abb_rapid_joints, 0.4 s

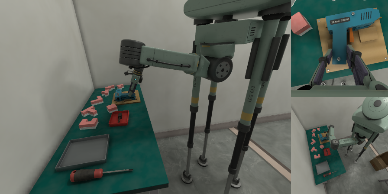R joints 26 105 98 116 104 80 -100, 352 -506 60, 29 -28 -91, -70 -72 0, 40. Torso joints 605. Base. Camera 828 260 414, -57 -72 -41, -76 65 -7
MoveAbsJ [25.6,105.1,97.8,116.2,103.8,80.0,-100.4], vmax, fine, tool0;
g_MoveTo 40.3;
Set_torso [604.6];
Set_base [0.0,0.0,0.0];

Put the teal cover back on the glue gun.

MoveAbsJ [25.0,105.2,97.8,117.1,104.0,79.9,-100.8], vmax, fine, tool0;
g_MoveTo 32.7;
